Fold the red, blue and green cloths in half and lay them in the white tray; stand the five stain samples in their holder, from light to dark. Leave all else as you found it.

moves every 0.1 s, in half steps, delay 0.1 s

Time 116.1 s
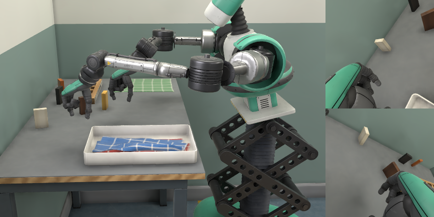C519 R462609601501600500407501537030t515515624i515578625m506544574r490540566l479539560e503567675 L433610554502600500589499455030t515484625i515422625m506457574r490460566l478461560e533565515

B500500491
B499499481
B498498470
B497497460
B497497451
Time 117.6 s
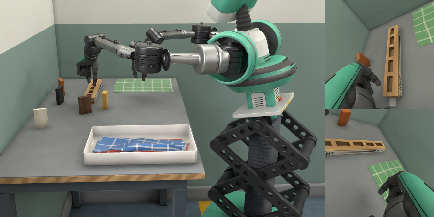C519 R483609693501600499448501585030t515515624i515578625m506544574r490540566l479539560e556567726 L431609673501600499544498410030t515484625i515422625m506457574r490460566l478461560e488565579

B495495422
B495496427
B496496434
B496496441
B497496449
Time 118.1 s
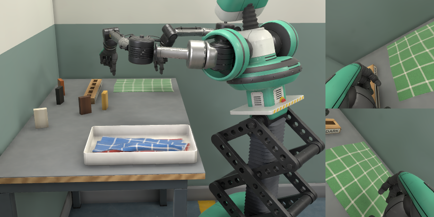C519 R503609719501600499468501595030t515515624i515578625m506544574r490540566l479539560e585567736 L447609711501600499523498403030t515484625i515422625m506457574r490460566l478461560e483565610

R500500500 B497497458
B498498468
B499499479
B500500490
hold
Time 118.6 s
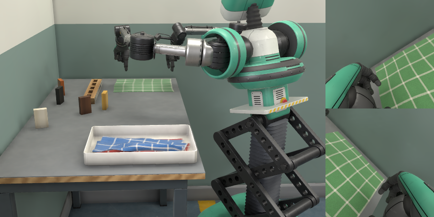C519 R514609730500600499478501598030t515515624i515578625m506544574r490540566l479539560e598567738 L458609727501600499513498401030t515484625i515422625m506457574r490460566l478461560e482565623

hold
hold
hold
hold
hold
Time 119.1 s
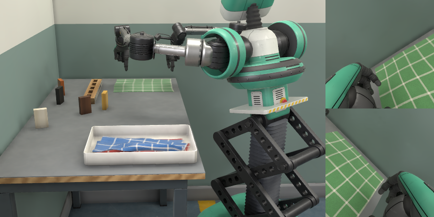C519 R514609730501600499478501598030t515515624i515578625m506544574r490540566l479539560e597567738 L458609727501600499513499401030t515484625i515422625m506457574r490460566l478461560e482565623

R494514508500504500500 L494516508
R486532518500510500500 L489532517
R477552531500516500500 L483554529502502501500
R472564537500520500500 L477566535
R473568535499520502500 L476572533501502503500
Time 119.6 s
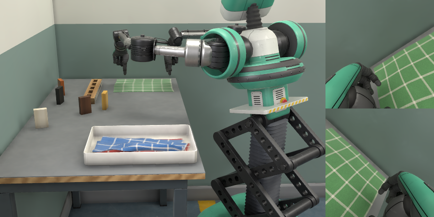C519 R509618735501600499488502599030t515515624i515578625m506544574r490540566l479539560e594572735 L454619732501600499512499401030t515484625i515422625m506457574r490460566l478461560e483569629

R476566528499518502500 L481568528501502503500
R486554518 L489556517
R496542507502504501500e495514493 L496542507
R502528501 L498526499
R501518498 L501518498
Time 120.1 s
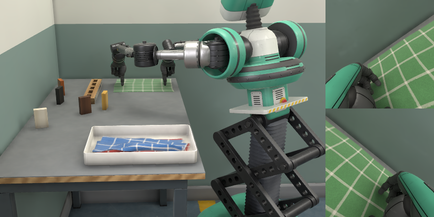C519 R506631739500600498496502600030t515515624i515578625m506544574r490540566l479539560e591577731 L452633736500600499511499401030t515484625i515422625m506457574r490460566l478461560e486576635

L501510498
hold
hold
R500508500i500499500 L497508501
L497508501498500499500
R497508501498500499500i500498500
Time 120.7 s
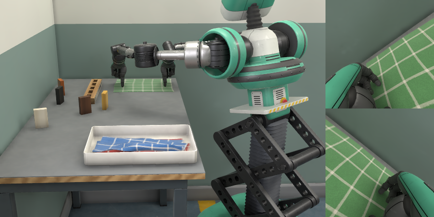C519 R506632739500600499496501600030t515516624i515579625m506544574r490540566l479539560e590577731 L452633736500600499511500401030t515484624i515423625m506457574r490460566l478461560e486576636

hold
Li500499501
L498508499
Rt500503500i500497500 Lt500497500i500502501
R501508498t500505500i500495500 Lt500495500i500505500
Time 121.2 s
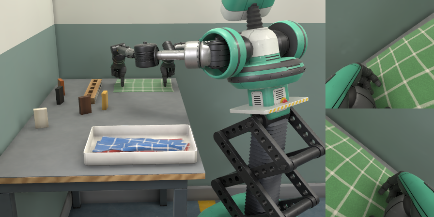C519 R506632739500600499497501600030t514516624i515578625m506544574r490540566l479539560e590578731 L452633736500600500511500401029t515484625i515423626m506457574r490460566l478461560e486576636

R503508499 L496510498t500495500i500506500
Rt501505500 L496510498t500495500i500507500
Lt500495500
Rt500505500 Lt500495499i500502499
Lt500495500
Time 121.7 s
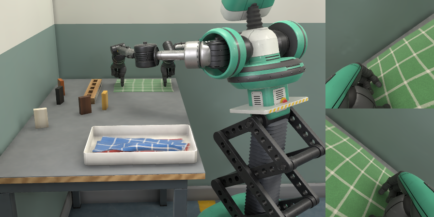C519 R506632739499600499496501600029t515517625i515578625m506544574r490540566l479539560e591578731 L452633736500600500511500401021t515477624i515425626m506457574r490460566l478461560e486576636

Rt500501500 Lt500496500
Ri501495500 Lt500496500i500501500
Lt499495500
hold
Rt500510499i501491499m500500499 Lt499494500
Rt502527493i503474493m500500497r500500497l500500498 Lt499493499i500501500
Rt504542485i506460485l501500497 Lt501483495i502517497m500500499r500500499l500500499
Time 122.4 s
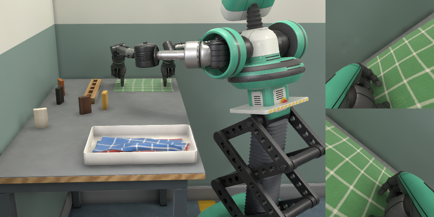C519 R506632739500600499496501600025t515519625i515573625m506544574r490540566l479539560e591578731 L451633736500600499512499401019t516474625i515424626m506457574r490460566l478461560e486576636

Rt505543482i506464483m500500497r500500497 Lt503467487i504533490m500500497r500500497l501500497
Rt503528486i504477488m500500497r500500497l501501497 Lt505460479i507543481
Rt503528487i505476488m500500497r500500497 Lt503471484i505531484m500500497r500500497l501499497
Rt503529486i505475487m500500497r500500497l500500498 Li505525486m500500497r500500497
Rt503530485i505473485m500500497r500500497l500500498 Li505526486m500500497l500500498
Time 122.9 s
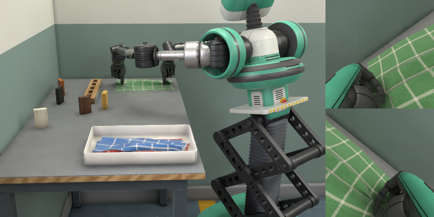C519 R506632739500600498496502600000t517539621i517554621m507544569r490540561l479540555e591578731 L451634736500600499511499401000t517452619i517444622m506456570r490460562l479460556e486576636

Rt504531483i506471483m500500497l500500498 Lt503475485i505528484m500500497r500500497l500500498
Rt504532482i506469482m500500497r500501498l500501498 Lt504474485i506529484m500500497l500500498
Rt504533482m500500497l500501498 Lt504474484i506530483m500500497r500499497l500499498
R502506501t504531484i506471484r500501498 L499500502t503476486i505528485m500500497l500499498
R502494501t502525489i504477489m500501498l500501499 L499488502t502482491i504522490m500500497r500499498l500499498e499486502
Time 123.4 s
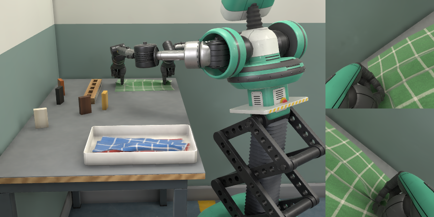C519 R506631739500600499496501600000t517539622i517554623m507544564r490541557l479541552e591577731 L451634736500600499511499401000t517450619i516443623m507456565r490459558l478459553e486576636

R500478500t501518493i503483493r499501499l500501499 L499472502t501489496i503516494m500499498r500499498
R500466500t501515495i502486495 L500460500t501493498i502512496m500499498l500499499
R501462498t501513496i502489496r499502499 L501460498t500494498i500510496m500499499r499498499
R503474499t501511497i502491497 L500472500t500495498i500509497
Rt500510497i501492497 Lt499505504i499499502m500501512r500502510l501503509
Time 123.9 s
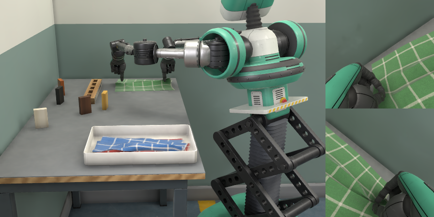C519 R506625739500600498496502600000t516539623i517554624m507545562r490543556l478542551e591574732 L451626736500600499511499401000t516452621i516442624m507455562r490458556l478458551e486572636

Rt500509497i501493497 Lt499505503
Rt500508498i501493498 Lt499503502i500502501
Rt500507498i501494498 Li501505500
Li501506500
Ri501494498 Li501506499
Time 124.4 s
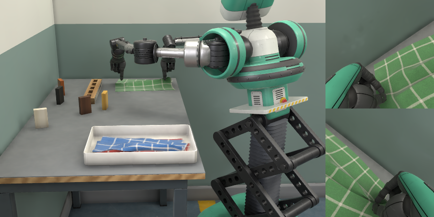C519 R506625739500600498496502600000t516539624i517554624m507545562r490543556l478542551e591574732 L451626736500600499511499401000t515457624i517444626m507456574r490460566l479461560e486572636

Lt500496499i500505498l500500499
Lm500500499
L501502498t500506500i499494500
Lt500520500i499482500m499500500
Rt500506498 Lt500526500i499478500m500500501l500500501
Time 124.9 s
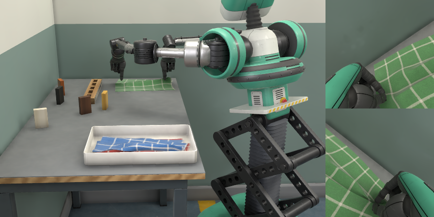C519 R506625739500600498496502600000t516539624i517554624m507545562r490543556l478542551e591574732 L451626736500600499511499401000t515460625i516443625m507456574r490460566l479461559e486572636

hold
Ri501495498
hold
Li500499500
hold
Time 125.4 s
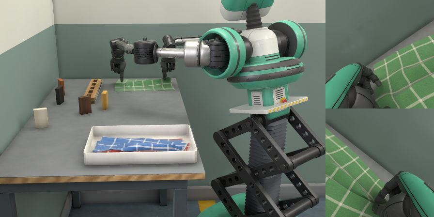C519 R506625739500600498496502600000t516539624i517554624m507545562r490543556l478542551e591574732 L451626736500600499511499401030t515484624i515423625m507456575r490460566l478461560e486572636

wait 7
R500510500 L502512505
R500522500 L501524512
R501530498 L502532510
R501528498 L502528505
R501520498 L502524501
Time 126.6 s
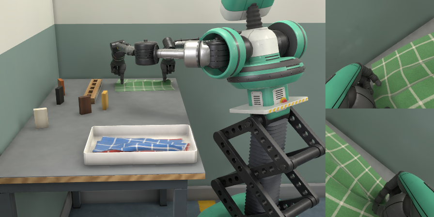C519 R506629739500600498496502600000t516539624i517554624m507545562r490543556l478542551e591577732 L451631737500600499511499401030t515484624i515422625m507456575r490460566l478461560e487575638

R500510500 L502516501
L500510500
hold
R499506502
Lt501500500
Lt501496500i500502500
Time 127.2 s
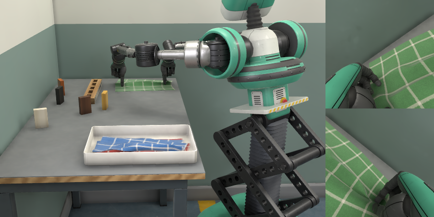C519 R506631739500600498496502600000t516539624i517554624m507545562r490543556l478542551e591578731 L451633738500600500511500401030t515484625i515423625m507456575r490460566l478461560e487576638

Lt501494500i500505500
L498510499
hold
Lt500494500i500506500
Lt500499500
Lt501491499i501508499m500500499l500500499
Lt502473493i503525493m500500497r500499498l501499498
Lt504458485i506539485r500500497l501500497
